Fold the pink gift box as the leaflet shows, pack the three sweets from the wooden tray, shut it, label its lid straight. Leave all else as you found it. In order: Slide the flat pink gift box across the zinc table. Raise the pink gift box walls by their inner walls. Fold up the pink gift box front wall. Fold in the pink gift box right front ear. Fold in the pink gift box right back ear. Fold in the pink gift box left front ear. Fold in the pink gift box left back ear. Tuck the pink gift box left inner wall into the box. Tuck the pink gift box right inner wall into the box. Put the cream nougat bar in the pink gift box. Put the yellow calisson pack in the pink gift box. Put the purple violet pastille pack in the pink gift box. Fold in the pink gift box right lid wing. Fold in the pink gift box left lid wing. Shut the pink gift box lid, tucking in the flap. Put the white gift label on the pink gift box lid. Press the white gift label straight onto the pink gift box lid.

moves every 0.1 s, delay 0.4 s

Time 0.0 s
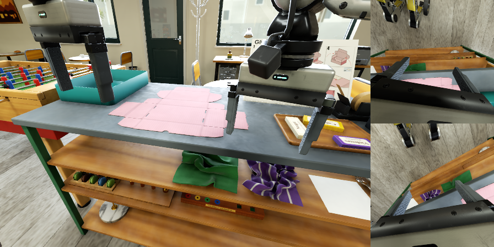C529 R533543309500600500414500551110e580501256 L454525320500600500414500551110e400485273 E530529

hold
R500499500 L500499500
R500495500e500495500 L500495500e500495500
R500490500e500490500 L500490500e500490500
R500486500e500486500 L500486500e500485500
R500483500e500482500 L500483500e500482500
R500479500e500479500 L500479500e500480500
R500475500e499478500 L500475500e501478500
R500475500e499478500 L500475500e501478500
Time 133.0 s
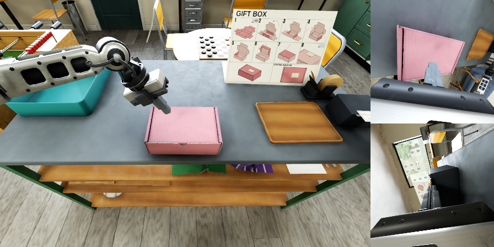C552 R666607339513505599499600495000e603582245 L484595336547588504588453497000e400543292 E500552

R497492500500500483500
R496490500500500484500
R496486500501499487500
R495481500501499492500
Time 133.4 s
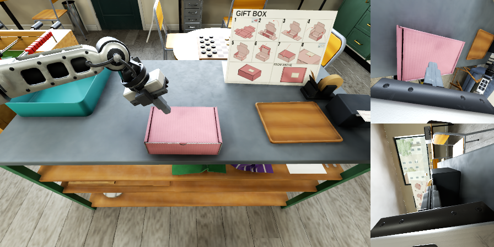C552 R666606338514505599516598493000e602583244 L484595336547588504588453497000e399543292 E500552

R484477495501499497500
R470474488500499500500
R458485488498499502500
R452492492499499503500
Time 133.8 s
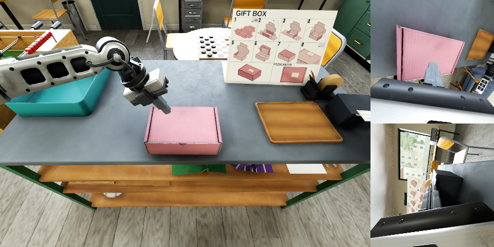C552 R665605338516504599538592490000e600585242 L484595336547588504588453497000e399543292 E500552

R449496494499499503500
R449497496498499502500
R450498497498500502500
R450498497498500502500
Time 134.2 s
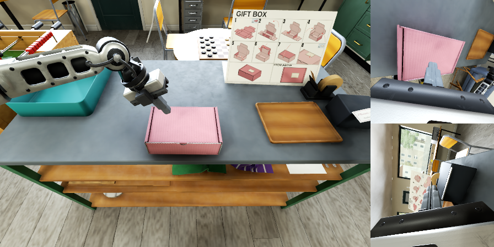C552 R653597335515505599540591489000e597588227 L484595336547588504588453497000e400543292 E500552

R449497497498499502500
R449498496499499502500e529466496
R450499496498500502500e517480504
R450499496498500502500e512488508
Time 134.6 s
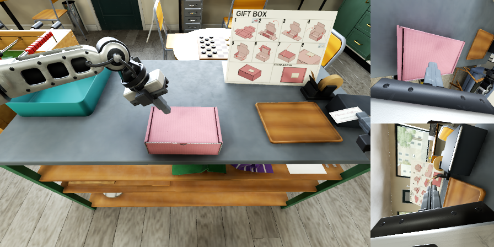C552 R631595333515509598537592486000e598584211 L484595336547588504588453497000e400543292 E500552

R450499496498500502500e507496511
R450498497498500502500
R450498497498500502500
R450499497498500502500
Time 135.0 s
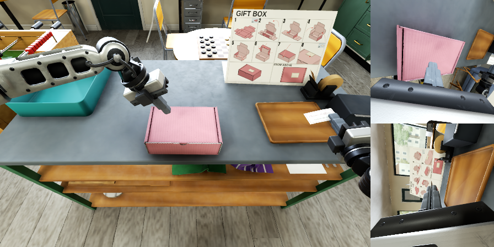C552 R608595331514512598533593484000e610569208 L484595336547588504588453497000e400543292 E500552

R449500498498499502500
R449500500498499502500
R449500501497500503500
R449501502
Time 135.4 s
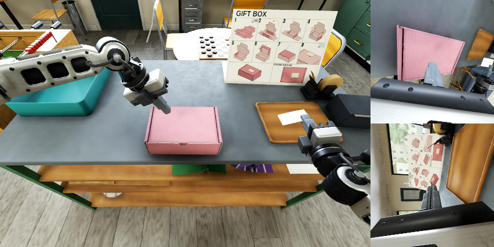C552 R585594329514516598530593480000e611571213 L484595336547588504588453497000e400543292 E500552

R449503502498500502500
R450503503498500502500
R450502503498499502500
R449503503497499502500
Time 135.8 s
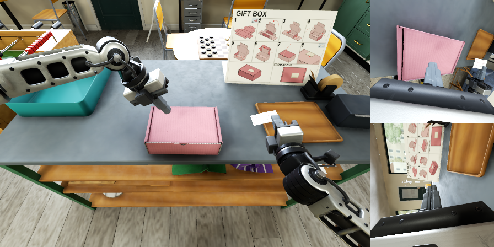C552 R563594329514520597527593476000e600584220 L484595336547588504588453497000e400543292 E500552

R449503502497500503500
R449503502498500503500
R450503503498500502500e464506522
R450502503498500502500e474501534
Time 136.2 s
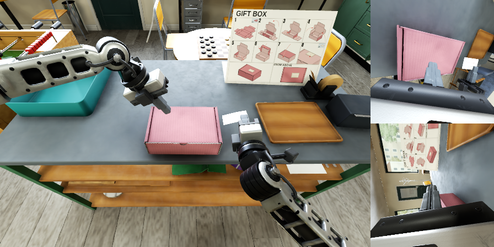C552 R540595330513524596524593474000e582597226 L484595336547588504588453497000e400543292 E500552

R463502502498500502500e484499529
R485501501e494499513
hold
R501500499
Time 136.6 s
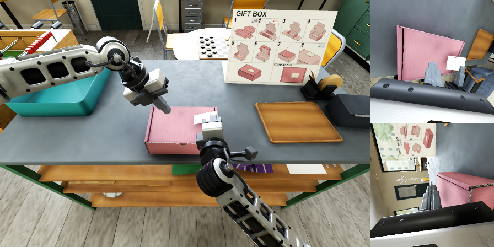C552 R517597332513528595521593470000e563602234 L485595336547588504588453497000e400543292 E500552

hold
R498502500500499500500 L505502499
R496506500 L514506499
R497509500500499500500 L519508499
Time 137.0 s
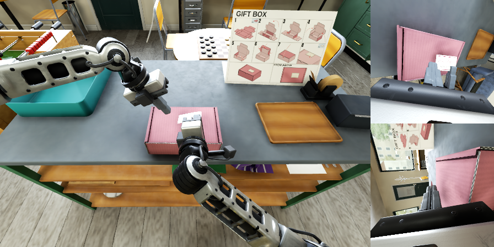C552 R508597332512530595519593469000e558602242 L484595336547588504588453497000e400543292 E500552

R498510500 L520508499
R499510500 L516511499
R500511500 L511516499
R500508500 L506517500
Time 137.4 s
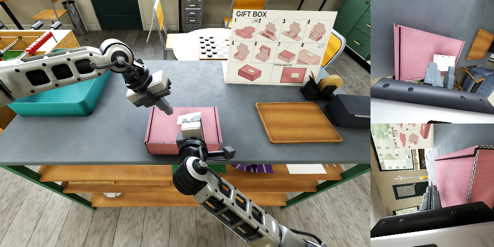C552 R507599332512530595520593469000e558602241 L487596336547588504588453497000e402544293 E500552

R500503500 L503513500
L501510500
R500500500500500500513 L501510500
L500507500
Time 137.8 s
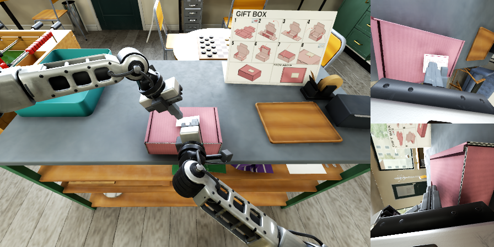C552 R506603332511530595520593469000e559602240 L494602335547588504588453497000e407547296 E500552

L500504500
hold
hold
R503500495e507500501
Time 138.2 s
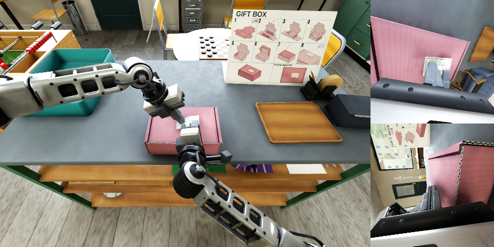C552 R506604332511529595520593469005e559602240 L495607335547588504588453497000e408549296 E500552

R507498488e514499498
R511497483
R513496480500500500509e518498489
R523494484e528496492 L500496500
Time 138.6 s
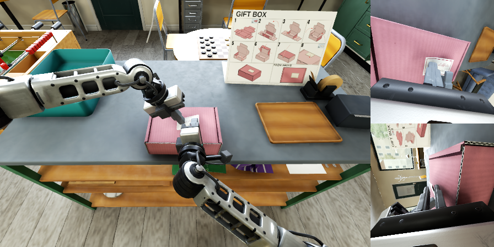C552 R506604332511529595520593469013e559602241 L495607335548588504588452497000e408549296 E500552

R538492493500500500517e538492493 L500486500
R546491500e543487493 L508484499
R548490503500500500509 L520494496
R548491506 L520507497
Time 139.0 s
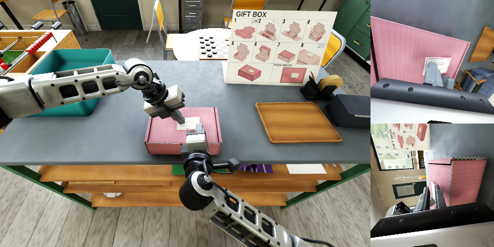C552 R511603325511529595520593469015e566601238 L495607335548588504588452497000e408549296 E500552

R547491509500500500509 L509516499
R546491511 L501514500
R546491511
R535494508 L500496500
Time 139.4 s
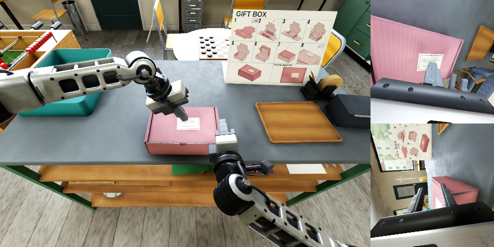C552 R529599323510530595520593469041e584596234 L500603334547588504588453497000e411547298 E500552

R515497503 L500485500
R502499500 L508484500
L521495500
L521508500
